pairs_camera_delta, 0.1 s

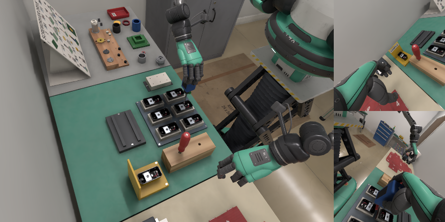R 92 -127 833, -3 67 74, 46 67 -58, 36, tips 14 21 124, 21 71 125, 4 72 125, -13 66 122, -27 67 109. L 187 165 624, -11 57 82, 97 -10 20, 54, tips 15 -12 124, 23 -81 125, 6 -81 126, -10 -40 66, -21 -40 59. Base. Camera 1584, 11 -59 -80

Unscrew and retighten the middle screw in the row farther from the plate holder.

R: position x=+0 y=-1 z=-1 rotation rx=+0.0 ry=-0.1 rz=+0.0 grip=-15 thumb thumb_x=+3 thumb_y=+42 thumb_z=-17 index index_x=-1 index_y=-23 index_z=-8 middle middle_x=+0 middle_y=-14 middle_z=-5 ring ring_x=+1 ring_y=-4 ring_z=-1 little little_x=+0 little_y=+0 little_z=+0 | L: position x=+0 y=+0 z=+0 grip=+1 thumb thumb_x=+0 thumb_y=+1 thumb_z=+0 index index_x=+0 index_y=+0 index_z=+0 little little_x=+0 little_y=+0 little_z=+0 | base forward=+0 left=+0 turn_left=+0.0
